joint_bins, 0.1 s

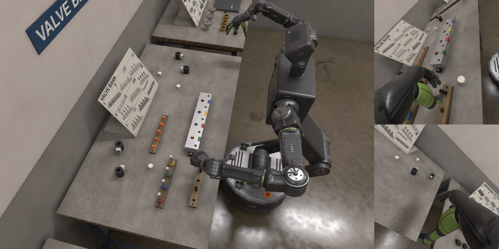R joints 108 105 -78 118 -89 83 -167, 333 -471 219, -1 -1 -100, 100 0 -1, 96, tips 15 -12 123, 23 106 124, 6 106 125, -10 40 66, -21 39 60. L joints 51 100 -61 106 127 -53 -58, 364 422 78, 4 -3 -100, -63 77 -5, 23, tips 15 -28 124, 24 -66 125, 6 -65 126, -10 -40 66, -21 -39 59. Torso joints 350. Base. Camera 281 1034 1212, 15 -59 -80, -97 -24 -1

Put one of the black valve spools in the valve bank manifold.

128 128 128 128 128 128 128 255 128 128 128 128 128 128 128 128 128 128 128 128 128 128 128 127 127 126 127 128 131 126 36 128 128 128 128 129 128 127 129 127 128 128 128 128 128 128 128 128 128 128
